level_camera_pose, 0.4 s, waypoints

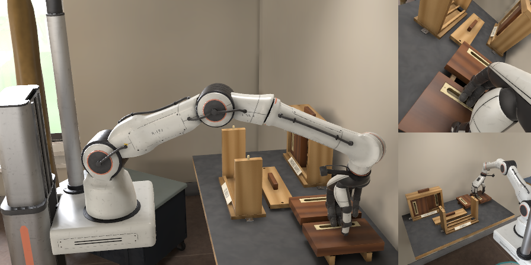R 397 799 1314, 2 98 -18, -9 18 98, 46, tips 21 33 177, 30 100 178, 6 100 178, -18 101 173, -39 104 155. Base. Camera 880, -1 35 94, 100 3 0
R599700578502598482491518598046t500500500i500500500m500500500r500500500l500500500 B500500500

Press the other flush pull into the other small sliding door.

R599704578502598482490518598046m500501500l500499500
